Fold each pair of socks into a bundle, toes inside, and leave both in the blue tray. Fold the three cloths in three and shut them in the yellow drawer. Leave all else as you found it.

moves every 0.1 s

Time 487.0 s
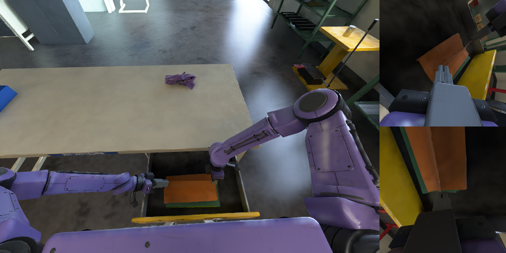C554 R530685300501597476496524597002e581565309 L472685298575564516559445441002e377588269 E497554

R500514512e499512501 L500514511490483514500
R500514511502500500500 L499514511490484513500
R500514510 L499514510490484513500
R500513509502500500500 L499513509490485513500
R500512507 L500511508491486512500
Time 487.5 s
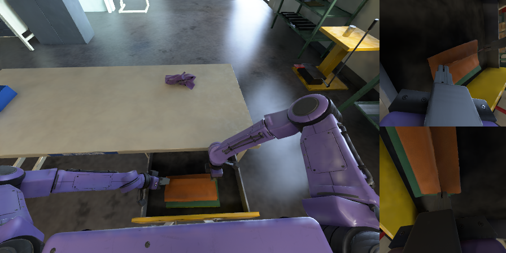C554 R530690303501597477496523597002e580570310 L472690301561577521577450460002e380591271 E497554

R500510506 L499509506492488510500
R500508504501500500500 L500507504494491508500
L499505502496494505500
hold
hold
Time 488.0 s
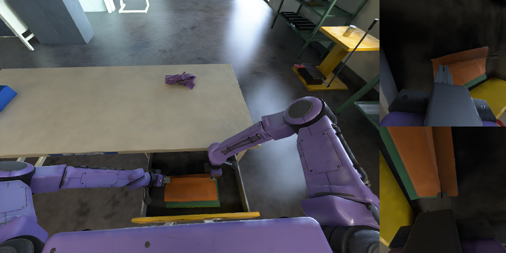C554 R530693305501598479496521598002e578572310 L472693303549585521587456476002e383593275 E497554

hold
hold
R500500500500500500522 L500500500500500500522
hold
hold
hold
